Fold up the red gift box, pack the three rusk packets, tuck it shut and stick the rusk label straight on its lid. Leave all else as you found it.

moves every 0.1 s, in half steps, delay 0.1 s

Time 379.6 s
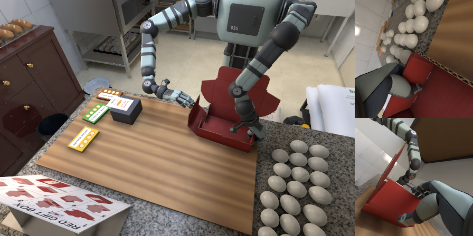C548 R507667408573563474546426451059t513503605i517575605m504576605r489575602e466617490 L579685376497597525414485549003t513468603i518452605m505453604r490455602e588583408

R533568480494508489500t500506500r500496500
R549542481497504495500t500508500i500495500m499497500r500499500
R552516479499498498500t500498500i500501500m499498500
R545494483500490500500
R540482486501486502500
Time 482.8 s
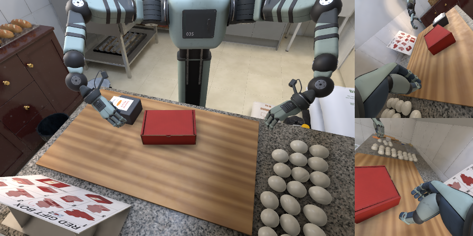C548 R439648381541587528547507412050t513508604i517570605m503570606r489571602e404574451 L583648367484599503592514537000t512463604i518455605m503458605r490458602e630572435

R453510559539560488500
R453510559541560488500
R453510559541560490500
R454512561541560490500
R456512562539562490500
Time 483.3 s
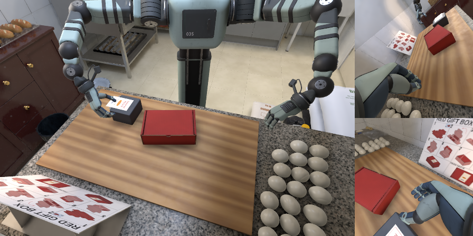C548 R426651399569568526490544411050t513508604i517570605m503570606r489571602e396585474 L583648367483599503592514537000t512463604i518455605m503458605r490458602e630572435

R456514562539562490500
R456518562539560490500e498552544
R456522562541560490500e504540540
R456528562541560490500e503522536
R458530562541560488500e501502532
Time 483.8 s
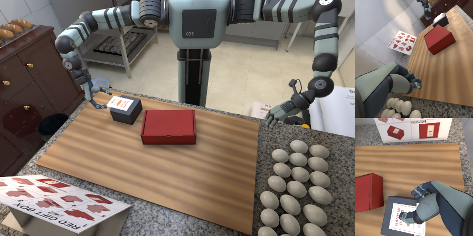C548 R416656413583555506456572446050t513508604i517570605m503570606r489571602e395598486 L583648367484599503592514537000t512463604i518455605m503458605r490458602e630572435

R460534562541560488500e501490530
R460538562539560490500e501486528
R460540562539562490500e498480522
R463538558537558490500e500478516
R479522536524534494500e498486504
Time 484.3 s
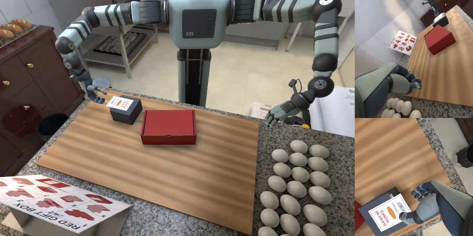C548 R404666429584549477451587505050t513508604i517570605m503570606r489571602e396597495 L583647367484599503592514537000t512463604i518455605m503458605r490458602e630572435

R493506513508512499500
hold
hold
hold
hold
R520506496500500496500t500504500i500496500m500496499r500497500
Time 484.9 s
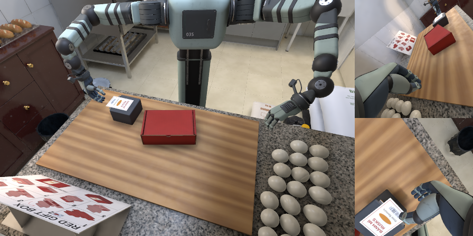C548 R402668431582550471453587516050t513508604i517570605m503570606r489571602e396595496 L583648367484599503592514537000t512463604i518455605m503458605r490458602e630572435

R535512491497500492500t500506500i500494500m500495499r500495500
R541510490497500490500m500495499
R541506490497500492500t500505500i500495500m500495500r500495500
R533504491497500494500t500504500i500495500m500496500r500495500
R524502494497500494500t500504500m500496500r500495500
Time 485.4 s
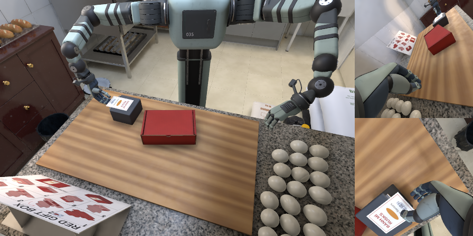C548 R410670429585544471458590515039t513513604i517565605m503565605r489566602e396596495 L583648367484599503592514537000t512463604i518455605m503458605r490458602e630572435

R514500499t500504500i500496500m500496500r500495500
Ri500496500m500496500r500495500
Rt500504500i500496500m500496500r500495500
Ri500496500m500496500r500494500
Rt500504500i500496500m500496500r500494500
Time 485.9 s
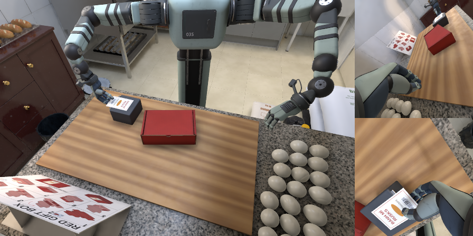C548 R414671428586542470460591514028t513518604i517558605m503559605r489558602e396596495 L583648367484599503592514537000t512463604i518455605m503458605r490458602e630572435

Rt500504500i500496500m500496500r500494500
Ri500496500m500496500r500494500
Rt500504500i500496500m500496500r500494500
Rt499504500i500496500m500496500r500494500
R502498500500500502500t499504500i500496500m500496500r500494500
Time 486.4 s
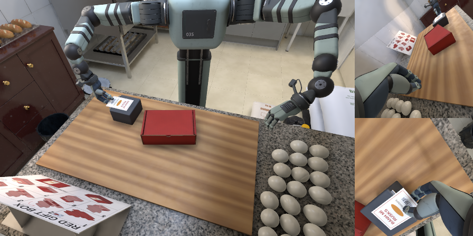C548 R414671428586542470460591514017t513523604i517552605m503553605r489550603e396596495 L583648367484599503592514537000t512463604i518455605m503458605r490458602e630572435

R504490500503500512500t500504500i500495500m500496500r500494500
R506480499508500523500t500504500i500495500m500496500
R510468499509500527500t500504500i500495500m500496500
R514458497508500525500t500504500i500495500m500496500
R518446496506500518500t500504500i500496500m500495500e497480488
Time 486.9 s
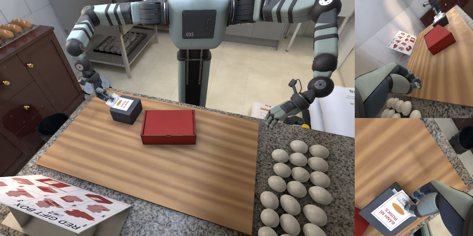C548 R415666427578557473446582519004t513529604i517545605m503547605r489542603e396595495 L583648367484599503592514537000t512463604i518455605m503458605r490458602e630572435

R522436496503500510500t500504500m500496500e497474490
R520428498500500500500t500502500m501500500e497472494 Le498498498
R516430498497498492500t501506498i500496498m500500499r500496500e500468500 Le498500498
R510456499497498492500t501511496i500492497m500497498r500500499e500478500
R504484500t501514494i499491496m500495498e498492498
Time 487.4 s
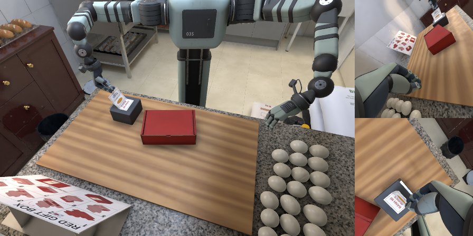C548 R419649426576560474443580519000t513533604i517542605m503544605r489540603e396588495 L583648367484599503592514537000t512463604i518455605m503458605r490458602e630572434

R500496500500500498500t501513495r500502500
Ri499492497
R502498502500498500500m500498499 Li500502499
R510496497500494502500 L495500507
R519492490499488506500e500490478 L489500509498502500500
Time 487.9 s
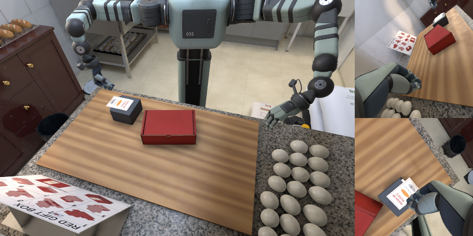C548 R419648426577559474444581519000t512536603i518542605m503541604r489542603e395588494 L583648367484599503592514537000t512463604i518455605m503458605r490458602e630572435

R523490488499484508500t502503499i500496498m501500500e497486472 L487500509
R523492488499484508500t501500500i500498499m500501501e498484474 L487502511498504500500
R523490488499484508500e499486472 L485502511
R525490490499484508500e499488472 L485502511
R525490490499484506500e501490472 L485500511500502500500i500503499
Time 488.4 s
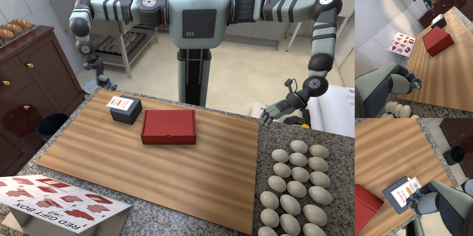C548 R425646422575564485436576509000t512535604i518542605m503542605r489542603e395584487 L579648369484599502593515535000t512463604i518455605m503458605r490458602e630572435

R521492490499486506500e502488474 L487500511498504500500
R518496494498488504500e500494480 L487500509
R510498499e501502488 L493500507
Re500504496
R500498502
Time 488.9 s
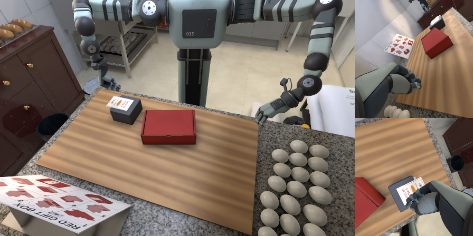C548 R429645420574567492433574502000t512535604i518542605m503542605r489542603e395582483 L576649371484599501593515533000t512463604i518455605m503458605r490458602e630571435

hold
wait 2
Lt501496498i499503499
L502500502
R502500500498498500500 Lt501496499 B499500499
hold
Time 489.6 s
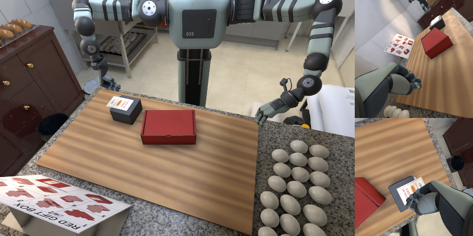C548 R429645420574567492433574502000t512535604i518542605m503542605r489542603e395582483 L576649371484599501593515533000t513463604i518455605m503458605r490458602e630571435

L502498502
hold
Lt500496498
hold
hold
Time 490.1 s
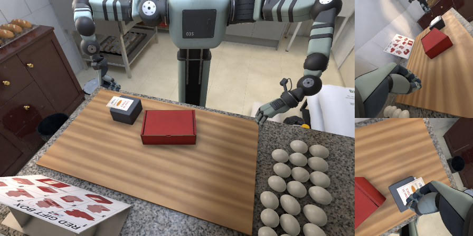C548 R429645420574567492433574501000t512535604i518542605m503542605r489542603e395583483 L576649371484599501593515533000t513463604i518455605m503458605r490458602e630572435

Rt501503500
hold
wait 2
R468504519501514494500e503474532
R435510536503528488500t501497500i500503501m500505501r500506501
R424516542503532486500t500485501i501515502m500514501r500513501
